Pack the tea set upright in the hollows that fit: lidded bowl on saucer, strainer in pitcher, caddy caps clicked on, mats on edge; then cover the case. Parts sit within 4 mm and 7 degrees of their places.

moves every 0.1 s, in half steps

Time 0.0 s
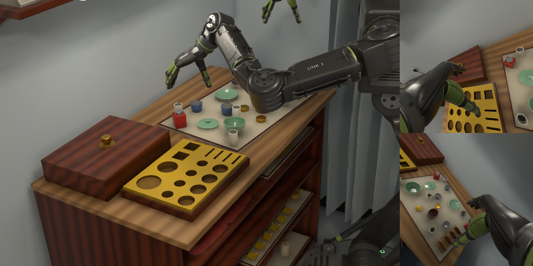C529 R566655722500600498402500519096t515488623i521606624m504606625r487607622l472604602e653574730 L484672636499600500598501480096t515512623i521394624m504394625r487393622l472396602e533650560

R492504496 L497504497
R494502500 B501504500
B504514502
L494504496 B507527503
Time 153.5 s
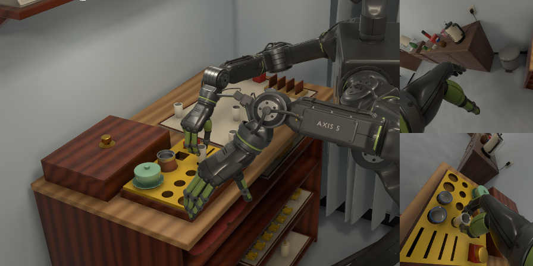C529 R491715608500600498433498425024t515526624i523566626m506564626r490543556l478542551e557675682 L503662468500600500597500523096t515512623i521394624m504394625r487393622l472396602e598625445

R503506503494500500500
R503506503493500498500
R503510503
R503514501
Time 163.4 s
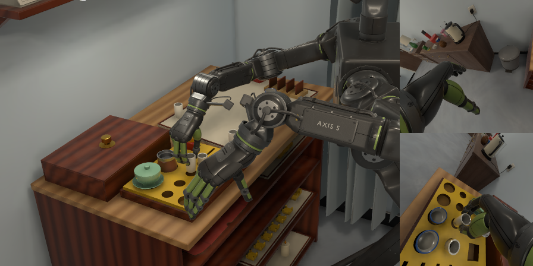C529 R482714594499600500434499425024t515524625i524563625m507563625r489543556l478541551e547675670 L504662468500600500597500523096t515512623i521394624m504394625r487393622l472396602e598625445

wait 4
R503500503
hold
hold
hold
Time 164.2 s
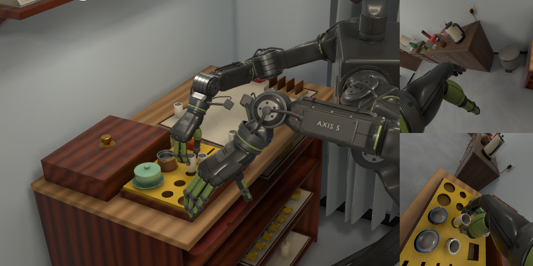C529 R483714594499600500434499425024t515524625i524563625m507563625r489543556l478541551e547675670 L504662468500600500597500523096t515512623i521394624m504394625r487393622l472396602e598625445

R501508504496500501500
R501514504494500502500
R501516504
R501514502
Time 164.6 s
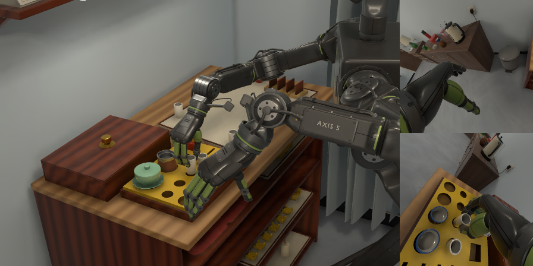C529 R482716594498600497434497425024t515524625i524563625m507563625r489543556l478541551e549677671 L504662468500600500597500523096t515512623i521394624m504394625r487393622l472396602e598625445

R503520501
R503524501
R503526501
R503522501
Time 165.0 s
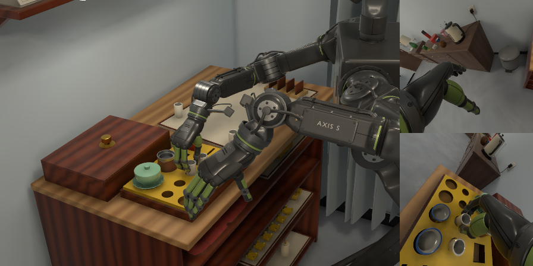C529 R482721594498600497434497425024t515524625i524563625m507563625r489543556l478541551e550679670 L504662468500600500597500523096t515512623i521394624m504394625r487393622l472396602e598625445

R503514501
hold
hold
Rt501512498i499493498m499497499
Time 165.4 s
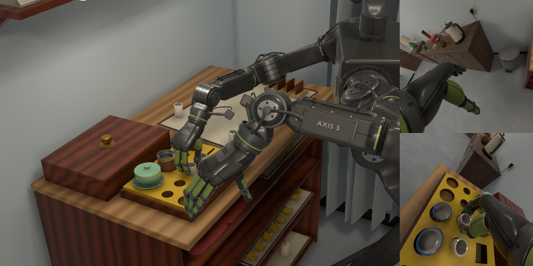C529 R482722594498600497434497425024t515524625i524563625m506563625r489543556l478541551e550680670 L504662468500600500597500523096t515512623i521394624m504394625r487393622l472396602e598625445

Rt500504499i500498499m500499499
Rt500499500i500501500m500501500
Rt500497500i500503500m501503500
Rt500495500i500505500m500505500
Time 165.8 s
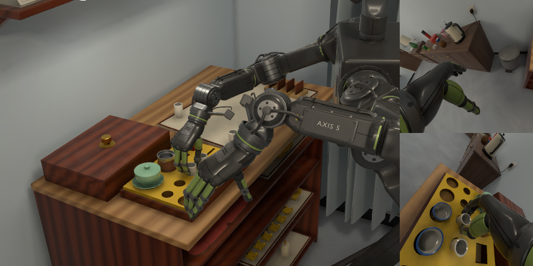C529 R482723594498600497434497425030t515521625i524566626m507566625r489543556l478541551e550680670 L504662468500600500597500523096t515512623i521394624m504394625r487393622l472396602e598625445

Rt501492500i499511500m500511500r500498504l500500503
Rt500497500i499508500m500508500r500499503l500499503
Rt500501500r500498506l501498506
R501498502r500499504l501499504
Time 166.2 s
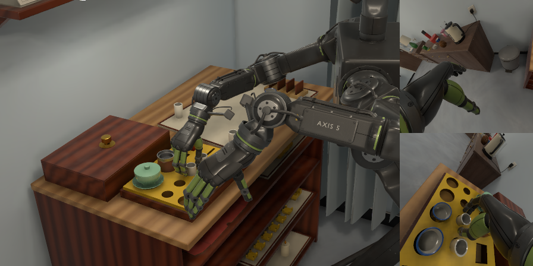C529 R482723594498600497434497425042t515517625i523575626m507574625r490542560l478540555e550680670 L504662468500600500597500523096t515512623i521394624m504394625r487393622l472396602e598625445

R501480502r500500504l500500503
R504462507t500498500i500503500m500503500r500500502l500500502
R518452523500498500500r500500502
R532452546500496500500r500500502
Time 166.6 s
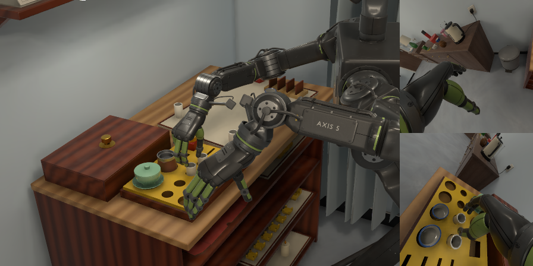C529 R485714598498600497435497425045t515517625i523577626m507577625r490541564l478540558e550677673 L503662468500600500597500523096t515512623i521394624m504394625r487393622l472396602e598625445

R546470569500492500500l501500501
R557492584500490500500r500499501e555478572
R563502589500492500500
R563504589502492499500r500499501
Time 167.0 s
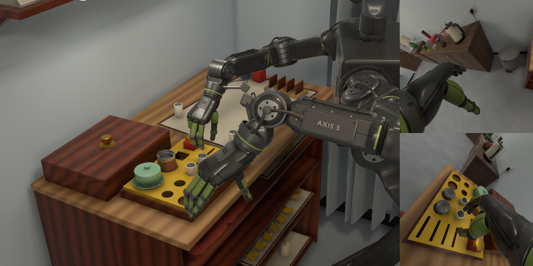C529 R497711616498600497439496421046t515516625i523578626m507577625r490540566l479540559e563673688 L504662468500600500597500523096t515512623i521394624m504394625r487393622l472396602e598625445

R561504589501490497500
R560502588501490497500
R557502584502492499500
R553504579500492500500
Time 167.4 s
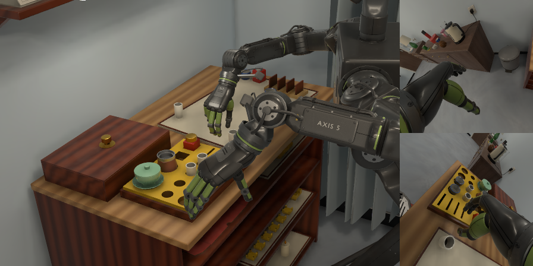C529 R510711635498600499445498417046t515516625i523578626m507577625r490540566l479540559e580668700 L504662468500600500597500523096t515512623i521394624m504394625r487393622l472396602e598625445

R545506565499492498500
R536506551
R521514533502498499500
R511522515502498499500
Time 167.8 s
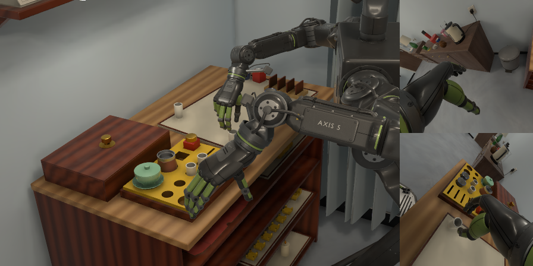C529 R516713644498600499447498415046t515516625i523578626m507577625r490540566l479540559e591663705 L504662468500600500597500523096t515512623i521394624m504394625r487393622l472396602e598625445

R504518505
hold
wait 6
R500502500
hold
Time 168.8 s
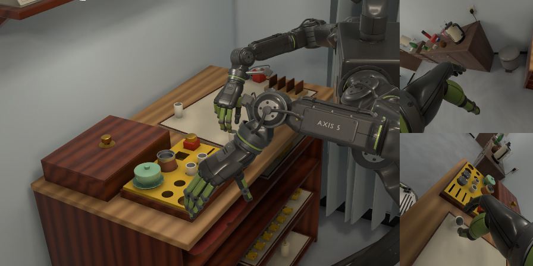C529 R516715644499600499448499415046t515516625i523578626m507577625r490540566l479540559e591664705 L504662468500600500597500523096t515512623i521394624m504394625r487393622l472396602e598625445

hold
R500516500
R500528500
R502534499
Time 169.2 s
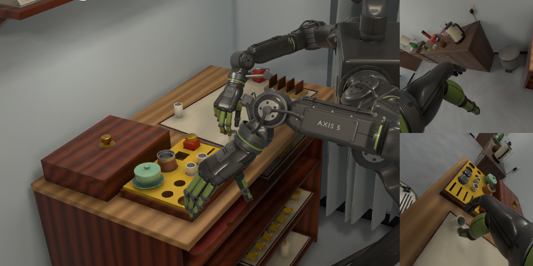C529 R516718644499600499448499415046t515516625i523578626m507577625r490540566l479540559e591665705 L504662468500600500597500523096t515512623i521394624m504394625r487393622l472396602e598625445

R503534501t500505500i500495500m500495500
R501528502
R501520502t500505500i500495500m500495500
R502512499t500505500i500495500m500495500
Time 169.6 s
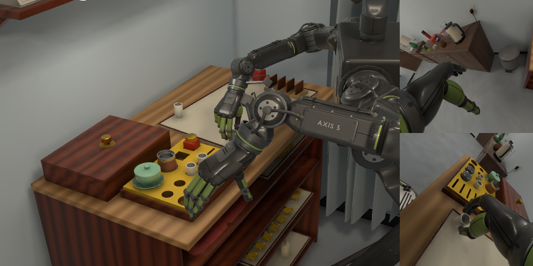C529 R516723644499600499448499415035t515521625i523572626m507572625r490540566l479540559e591667704 L504662468500600500597500523096t515512623i521394624m504394625r487393622l472396602e598625445

Rt500505500i500495500m500495500
R500502500t500505500i500495500m500495500
Rt500505500i500494500m500495500
Rt500501500i500497500m500495500
